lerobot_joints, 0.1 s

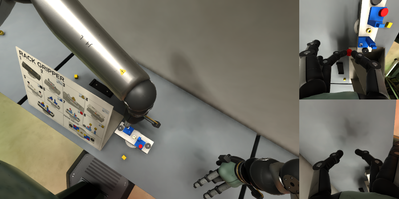R joints 115 77 -125 119 -79 0 -34, 402 -418 1003, -1 0 -100, -96 27 1, 30, tips 0 -25 145, 23 103 129, 0 23 147, -23 103 129. L joints 106 -4 -115 105 -65 9 -168, 405 -45 986, 2 8 -100, -100 9 -2, 8, tips 0 14 144, 23 -78 145, 0 -12 146, -23 -80 145. Torso joints 829. Base. Camera 274 -121 1582, 37 10 -93, 51 -85 11
{"right_j1.pos": 115.3, "right_j2.pos": 77.2, "right_j3.pos": -124.7, "right_j4.pos": 119.0, "right_j5.pos": -78.8, "right_j6.pos": 0.1, "right_j7.pos": -34.2, "right_grip.pos": 24, "right_thumb_x.pos": 0.0, "right_thumb_y.pos": -24.7, "right_thumb_z.pos": 144.6, "right_index_x.pos": 23.0, "right_index_y.pos": 103.0, "right_index_z.pos": 128.9, "right_middle_x.pos": 0.0, "right_middle_y.pos": 22.9, "right_middle_z.pos": 146.7, "right_ring_x.pos": -23.0, "right_ring_y.pos": 102.7, "right_ring_z.pos": 129.1, "left_j1.pos": 106.3, "left_j2.pos": -3.5, "left_j3.pos": -115.4, "left_j4.pos": 105.3, "left_j5.pos": -65.2, "left_j6.pos": 8.8, "left_j7.pos": -168.3, "left_grip.pos": 7, "left_thumb_x.pos": 0.0, "left_thumb_y.pos": 13.8, "left_thumb_z.pos": 143.9, "left_index_x.pos": 23.0, "left_index_y.pos": -78.4, "left_index_z.pos": 144.8, "left_middle_x.pos": 0.0, "left_middle_y.pos": -12.4, "left_middle_z.pos": 145.6, "left_ring_x.pos": -23.0, "left_ring_y.pos": -80.0, "left_ring_z.pos": 144.6, "t1.pos": 828.9, "forward.pos": 0.0, "left.pos": 0.0, "turn_left.pos": 0.0}

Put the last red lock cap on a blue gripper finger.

{"right_j1.pos": 115.3, "right_j2.pos": 77.2, "right_j3.pos": -124.7, "right_j4.pos": 118.8, "right_j5.pos": -78.8, "right_j6.pos": 0.2, "right_j7.pos": -34.4, "right_grip.pos": 24, "right_thumb_x.pos": 0.0, "right_thumb_y.pos": -24.6, "right_thumb_z.pos": 144.6, "right_index_x.pos": 23.0, "right_index_y.pos": 103.0, "right_index_z.pos": 129.1, "right_middle_x.pos": 0.0, "right_middle_y.pos": 23.3, "right_middle_z.pos": 146.7, "right_ring_x.pos": -23.0, "right_ring_y.pos": 102.7, "right_ring_z.pos": 129.3, "left_j1.pos": 106.4, "left_j2.pos": -5.1, "left_j3.pos": -114.9, "left_j4.pos": 110.3, "left_j5.pos": -65.0, "left_j6.pos": 7.1, "left_j7.pos": -169.1, "left_grip.pos": 0, "left_thumb_x.pos": 0.0, "left_thumb_y.pos": -9.0, "left_thumb_z.pos": 131.7, "left_index_x.pos": 23.0, "left_index_y.pos": -78.0, "left_index_z.pos": 145.0, "left_middle_x.pos": 0.0, "left_middle_y.pos": 22.0, "left_middle_z.pos": 124.2, "left_ring_x.pos": -23.0, "left_ring_y.pos": -79.6, "left_ring_z.pos": 144.7, "t1.pos": 828.2, "forward.pos": -0.1, "left.pos": 0.3, "turn_left.pos": 0.0}
